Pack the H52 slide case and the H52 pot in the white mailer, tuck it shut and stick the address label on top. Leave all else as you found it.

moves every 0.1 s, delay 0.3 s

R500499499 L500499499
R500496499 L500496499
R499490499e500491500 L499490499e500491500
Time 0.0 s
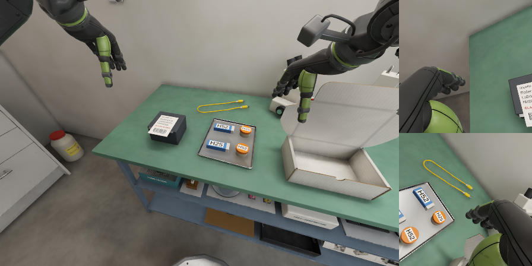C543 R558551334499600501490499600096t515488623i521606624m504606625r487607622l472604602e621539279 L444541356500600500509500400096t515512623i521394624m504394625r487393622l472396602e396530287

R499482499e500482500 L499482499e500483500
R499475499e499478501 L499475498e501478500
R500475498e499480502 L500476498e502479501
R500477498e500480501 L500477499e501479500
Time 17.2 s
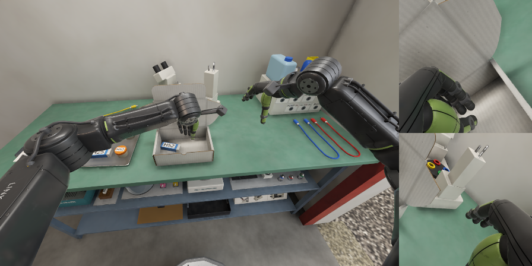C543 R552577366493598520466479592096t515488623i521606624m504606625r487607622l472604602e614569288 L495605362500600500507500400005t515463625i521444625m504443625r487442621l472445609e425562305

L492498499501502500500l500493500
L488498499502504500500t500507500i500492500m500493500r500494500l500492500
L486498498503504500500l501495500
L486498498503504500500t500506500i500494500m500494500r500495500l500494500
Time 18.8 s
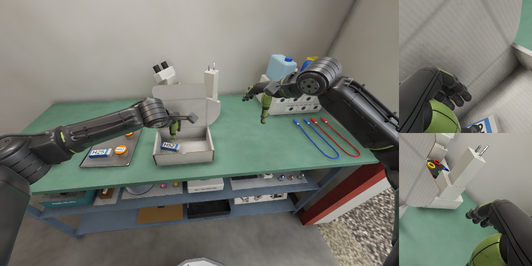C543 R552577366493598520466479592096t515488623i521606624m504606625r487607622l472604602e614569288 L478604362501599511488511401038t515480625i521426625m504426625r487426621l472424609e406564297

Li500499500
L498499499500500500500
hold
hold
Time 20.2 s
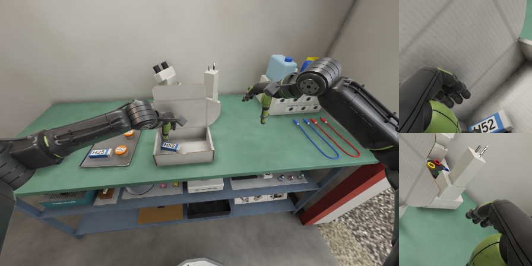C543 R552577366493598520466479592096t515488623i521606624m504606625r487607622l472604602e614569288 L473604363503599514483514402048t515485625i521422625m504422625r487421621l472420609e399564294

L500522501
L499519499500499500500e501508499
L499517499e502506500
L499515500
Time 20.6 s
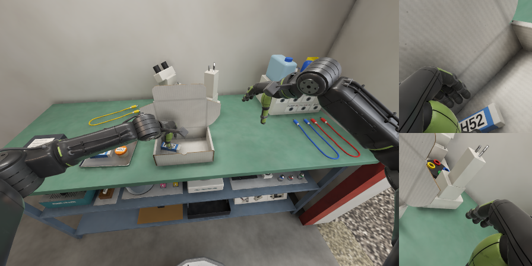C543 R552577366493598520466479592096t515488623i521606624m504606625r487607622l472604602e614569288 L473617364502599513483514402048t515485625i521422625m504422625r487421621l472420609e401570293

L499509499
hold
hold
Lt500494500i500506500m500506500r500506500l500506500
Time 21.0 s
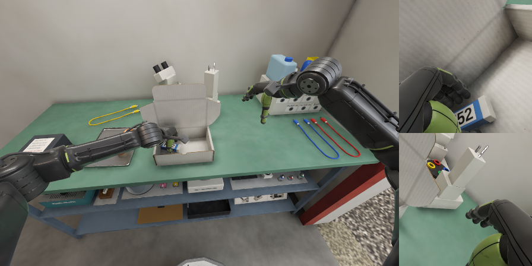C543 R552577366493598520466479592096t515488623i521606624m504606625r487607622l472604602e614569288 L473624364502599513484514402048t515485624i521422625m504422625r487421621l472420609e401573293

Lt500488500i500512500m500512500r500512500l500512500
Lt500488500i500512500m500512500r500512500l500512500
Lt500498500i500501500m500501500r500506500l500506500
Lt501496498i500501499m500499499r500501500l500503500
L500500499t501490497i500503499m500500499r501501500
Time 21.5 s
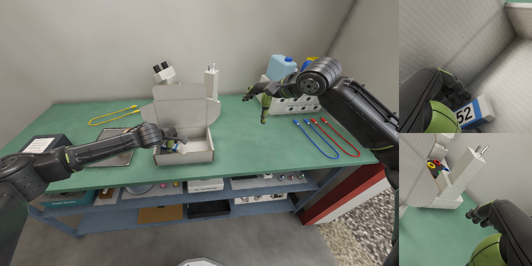C543 R552577366493598520466479592096t515488623i521606624m504606625r487607622l472604602e614569288 L473624364502599513484513402037t515480625i521428626m504427625r487427621l472425609e401574293

L500499499t501486497i500506499m500503499r501502499
L502494499t500489497
L504489499t500488497i499508498m500504499r500503499l501502500
L511485499i499509498r500502500
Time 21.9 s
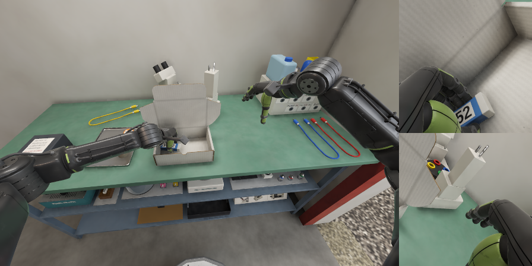C543 R552577366493598520466479592096t515488623i521606624m504606625r487607622l472604602e614569288 L473624364502599513484514402029t516475624i521431625m504431625r487432622l472432609e401574293

L516484498m500504499
L512489498
L504495499r500503499
hold
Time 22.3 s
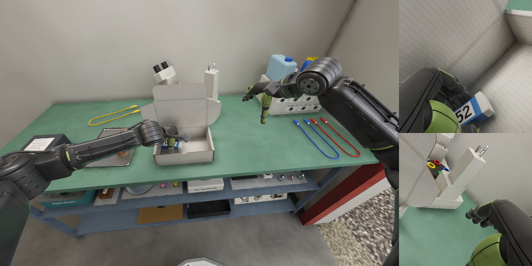C543 R552577366493598520466479592096t515488623i521606624m504606625r487607622l472604602e614569288 L475621364502599513484514402028t516474624i521431625m504432625r488432621l473434609e403573294

hold
L518500499501494500500
L538500499500488500500e540503520
L547500499500487500500e549503521
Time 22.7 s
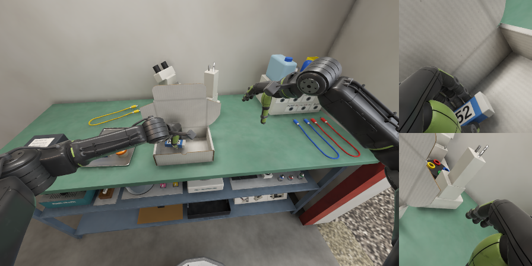C543 R552577366493598520466479592096t515488623i521606624m504606625r487607622l472604602e614569288 L478618364502599513484514402028t516475624i521432625m504432625r487433621l473435609e405572295

L542501499501487500500e548504516
L528505498500491500500
L514508499500495500500
L504511499
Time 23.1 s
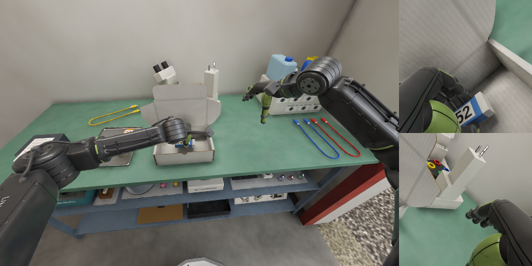C543 R552576366493598519466479592096t515488623i521606624m504606625r487607622l472604602e614569288 L491618364501599514498514401028t516475624i520432625m504432625r487433621l473435609e419573302

L501511499t499491498i500506498m500502499r500501500
L499507499t500497500i500502500m500501500
Lt500501500i500499500m500499500r500499500l500499500
Lt500503500i500497500m500497500r500497500l500496500
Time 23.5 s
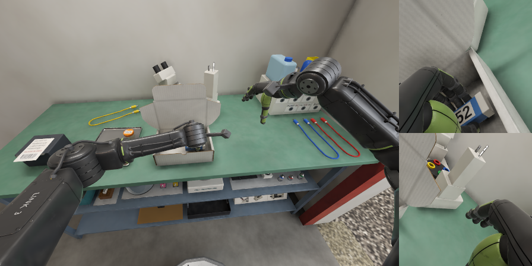C543 R552577366493598520466479592096t515488623i521606624m504606625r487607622l472604602e614569288 L500622363499599514507514401028t516475624i520432625m504432625r487433621l473435609e429576304

Lt500505500i500495500m500495500r500495500l500494500
Lt500508500i500491500m500492500r500491500l500487500
Lt500509500i500494500
Lt499510500
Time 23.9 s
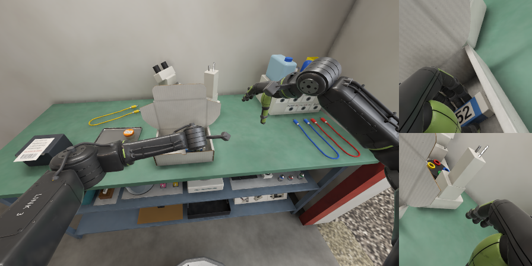C543 R552577366493598520466479592096t515488623i521606624m504606625r487607622l472604602e614569288 L500624363499599514507514401031t516476624i521430625m504431625r487431621l473433609e429577304

hold
Lt499507501
hold
hold
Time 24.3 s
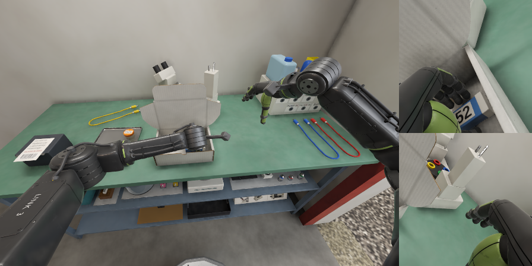C543 R552577366493598520466479592096t515488623i521606624m504606625r487607622l472604602e614569288 L500624363499599514507514401045t515483624i521423625m504423625r487423622l473421609e429577304

hold
L500483499t500503500
L500465499t500502500
L499455499t500497500e498477505
L496458498t500495500e496476504
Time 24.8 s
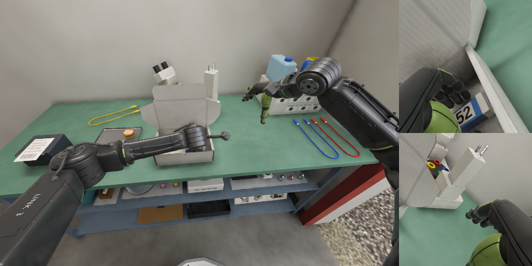C543 R552577366493598520466479592096t515488623i521606624m504606625r487607622l472604602e614569288 L500624363499599513507513401050t515487624i521423625m504423625r487423622l473421609e429576304

L487466498
L477475497
L463487496
L453495495
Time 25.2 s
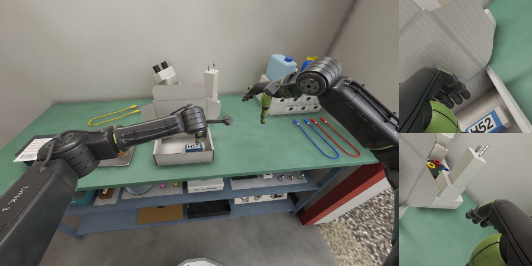C543 R552577366492598520466479592096t515488623i521606624m504606625r487607622l472604602e614569288 L499606363499599514507514401048t515485624i521423625m504423625r487423622l473421609e428568305

L449499495e458500482
L449499495e458498479
L449499494e461498477
L450499494e462499474
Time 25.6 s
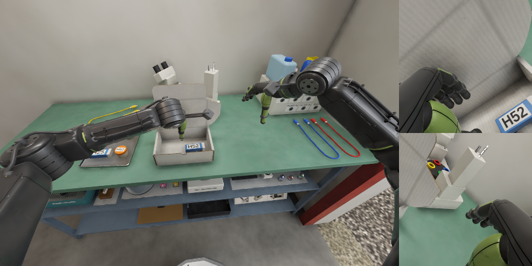C543 R552577366493598520466479592096t515488623i521606624m504606625r487607622l472604602e614569288 L482601362499599514507514401046t515484624i521423625m504423625r487423622l473421609e415566301

L450499494e466500473
L451500494499500500500t500501500i500499500m500499500r500498500l500498500e468498472
L454500493498500500500
L458500492498500500500t500504500i500496500m500496500r500496500l500496500
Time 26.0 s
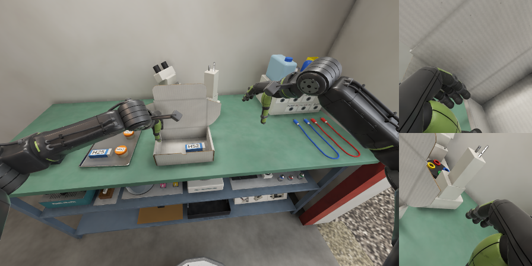C543 R552577366493598520466479592096t515488623i521606624m504606625r487607622l472604602e614569288 L460601360499599514507514401046t515484624i521423625m504423625r487423622l473421609e397565291

L461500491497500500500
L462502490496500499500t500505500i500495500m500495500r500495500l500495500
L464502490495500499500t500504500i500496500m500496500r500496500
L466502489495500500500t500505500i500495500m500495500r500495500l500496500
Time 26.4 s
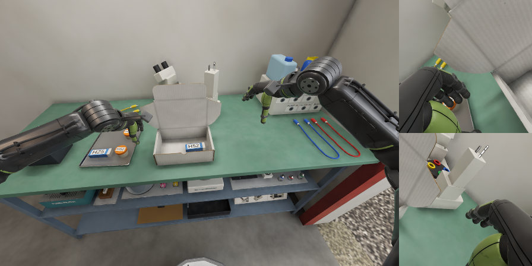C543 R552576366493598520466479592096t515488623i521606624m504606625r487607622l472604602e614569289 L440601358499599511507511401051t515486624i521420625m504420625r487420622l473417609e384564279

L467502489495500500500t500505500i500495500m500495500r500496500l500496500e487493479
L469502489495500499500
L481500493497500500500
L494499497
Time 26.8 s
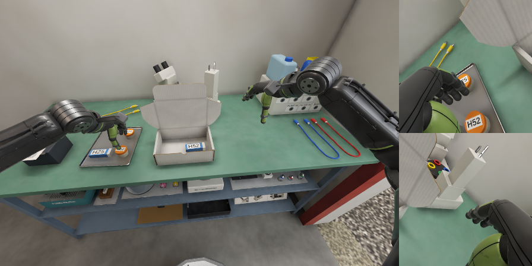C543 R553576366493598520466479592096t515488623i521606624m504606625r487607622l472604602e614569289 L425603353500600504507504400062t515491624i521415625m504415625r487414622l472412609e377563269

hold
L501499500500500500500
L501501501
L501513507
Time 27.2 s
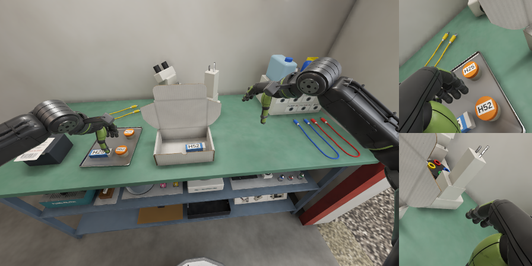C543 R553577366493598520466479592096t515488623i521606624m504606625r487607622l472604602e615569289 L418604351500600500507500400067t515494624i521412625m504412625r487412622l473411609e374561264

L501526514
L501530513
L501527508
L501524502
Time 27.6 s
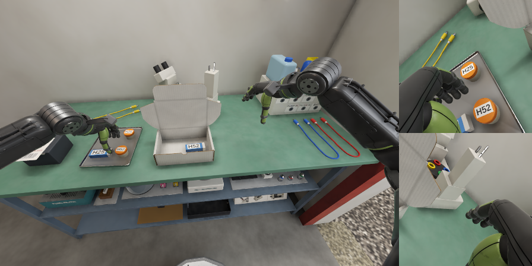C543 R552577366493598520466479592096t515488623i521606624m504606625r487607622l472604602e614569289 L418608354500600500506500400067t515494624i521412625m504412625r487412622l473411609e375562265

L500521499
L500512499
L500503499
hold
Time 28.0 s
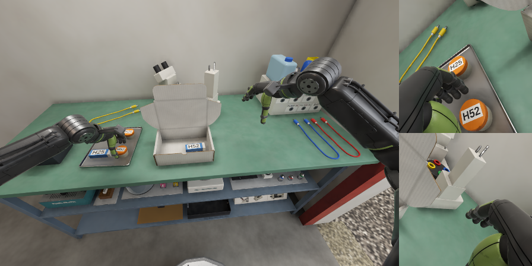C543 R552577366493598520466479592096t515488623i521606624m504606625r487607622l472604602e614569288 L419620357500600500506500400067t515494624i521412625m504412625r487412622l473411609e377567268

Lt500494500i500506500m500506500r500506500l500503500
Lt500488500i500512500m500512500r500512500l500510500
Lt500488500i500512500m500512500r500512500
Lt500489500i500512500m500512500r500512500
Lt500490500m500510500r500505500l499507499
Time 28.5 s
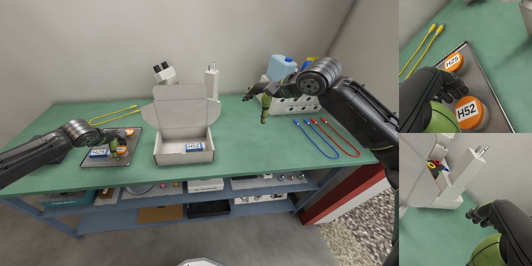C543 R553577366493598520466479592096t515488623i521606624m504606625r487607622l472604602e614569289 L419622357500600500506500400065t515493624i521413625m504413625r487413622l473413610e377569268

Lt500503500i500499500m500505500r500505500l500504500
Lt501500499i500502499m500499500r500504500l500506500
Lt501494498i500505499m501500499l500505500
Lt501486498i500508499m501502499
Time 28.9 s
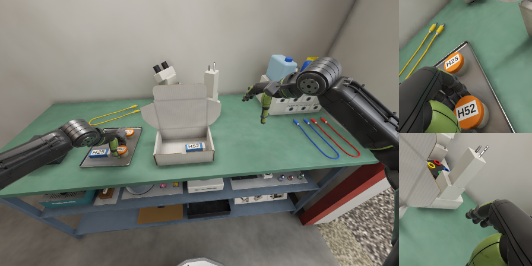C543 R553577366493598520466479592096t515488623i521606624m504606625r487607622l472604602e614569289 L419622357500600500506500400040t514482625i521425626m504428625r487428622l473423609e377569268

Lt501485498i500508499
L500498499m500503499
L500494499t501487498i500510498m500505499r500502500l500501500
L500489499
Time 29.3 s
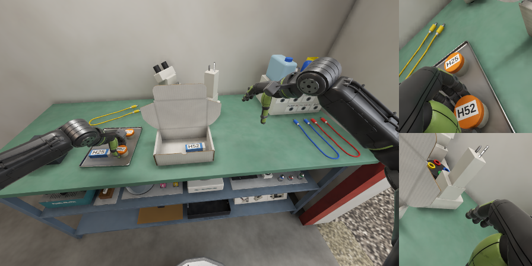C543 R552577366493598520466479592096t515488623i521606624m504606625r487607622l472604602e614569289 L419622357500600500506500400039t515481624i521426625m504429625r487432622l472430609e377569268

L501481497
L501474495
L501469494
L501470494e497487498
